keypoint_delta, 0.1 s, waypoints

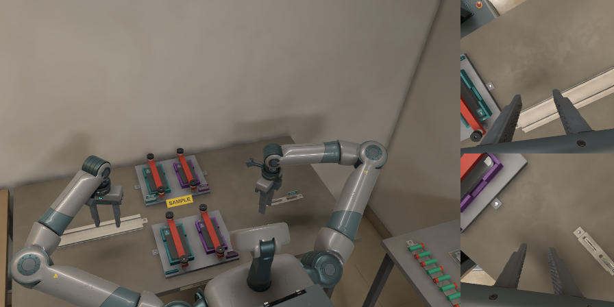R 199 1277 1182, -1 100 -1, 54 2 84, 41. L -371 1218 1025, 1 100 1, -100 1 -1, 60. Base. Camera 1379, 3 65 76, 100 -5 0

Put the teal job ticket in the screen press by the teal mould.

R533505535511500498491499509 L469494480498500504498501495 B500501500
